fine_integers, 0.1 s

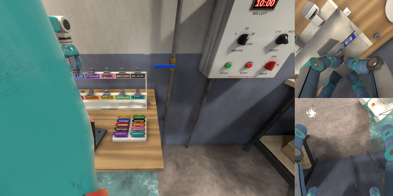R 536 -222 519, 0 0 -100, 0 100 0, 126, tips 0 -73 123, 72 0 123, 0 72 123, -72 0 123. L 144 820 231, 0 2 -100, -83 56 2, 13, tips 0 13 122, 14 0 122, 0 -13 121, -13 0 122. Base. Head 55 35. Camera 125 68 455, 47 67 -57, 82 -57 0
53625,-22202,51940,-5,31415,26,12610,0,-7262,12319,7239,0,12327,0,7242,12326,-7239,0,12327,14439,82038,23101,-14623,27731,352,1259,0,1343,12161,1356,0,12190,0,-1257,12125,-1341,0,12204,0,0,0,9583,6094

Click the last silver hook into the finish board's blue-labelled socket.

53725,-21811,51983,-4,31418,-26,12610,0,-7253,12323,7235,0,12329,0,7235,12329,-7235,0,12329,14263,82058,21996,-14712,27789,217,0,0,-1880,9473,-2948,0,7797,0,2738,7941,2951,0,7715,-21,2,1,9582,6095
